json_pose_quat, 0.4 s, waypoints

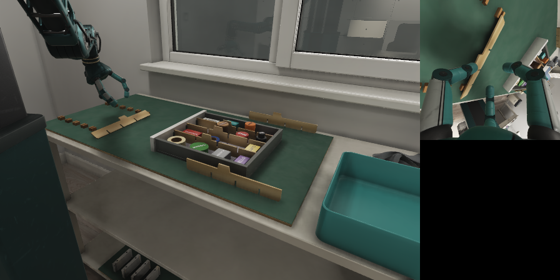R 583 114 106, -7 -57 -82, -36 -75 55, 54, tips 0 -35 153, 31 18 153, -30 18 152. Base. Camera -342 -352 407, 89 10 -43, 12 -99 1
{"arm": {"position": [0.583, 0.114, 0.106], "rotation": [0.299, 0.936, -0.184, 0.024], "gripper": 0.054, "thumb": [0.000, -0.035, 0.153], "index": [0.031, 0.018, 0.153], "middle": [-0.030, 0.018, 0.152]}, "base": [0.000, 0.000, 0.000]}

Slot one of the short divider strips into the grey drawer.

{"arm": {"position": [0.582, 0.121, 0.101], "rotation": [0.302, 0.937, -0.172, 0.023]}}
